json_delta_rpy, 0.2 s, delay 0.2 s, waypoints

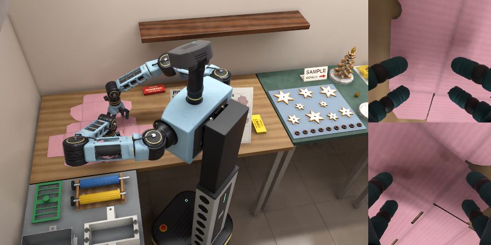R 530 13 33, 1 0 -100, -10 -100 0, 78, tips 18 -47 131, 19 47 131, -19 47 131, -19 -47 131. L 404 178 38, 6 -5 -100, 85 -52 7, 39, tips 19 27 112, 19 -28 112, -19 -29 114, -19 29 113. Base. Camera -461 807 1351, 39 -56 -73, -80 -60 3

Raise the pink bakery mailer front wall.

{"right": {"position": {"x": -24.8, "y": 40.5, "z": 2.9}, "rotation": {"roll": -0.2, "pitch": 0.0, "yaw": -27.5}, "grip": 0.71, "thumb": {"thumb_x": 0.0, "thumb_y": -0.5, "thumb_z": 0.0}, "index": {"index_x": 0.0, "index_y": 1.0, "index_z": 0.0}, "middle": {"middle_x": 0.0, "middle_y": 1.0, "middle_z": 0.0}, "ring": {"ring_x": 0.0, "ring_y": -1.0, "ring_z": 0.0}}, "left": {"position": {"x": 21.4, "y": 76.8, "z": -7.8}, "rotation": {"roll": -9.5, "pitch": -13.9, "yaw": -14.4}, "grip": 0.26, "thumb": {"thumb_x": -0.1, "thumb_y": -5.1, "thumb_z": -3.5}, "index": {"index_x": 0.0, "index_y": 6.0, "index_z": -3.5}, "middle": {"middle_x": 0.0, "middle_y": 6.8, "middle_z": -4.8}, "ring": {"ring_x": 0.0, "ring_y": -6.7, "ring_z": -4.3}}, "base": {"forward": 0.2, "left": 0.0, "turn_left": -0.1}}
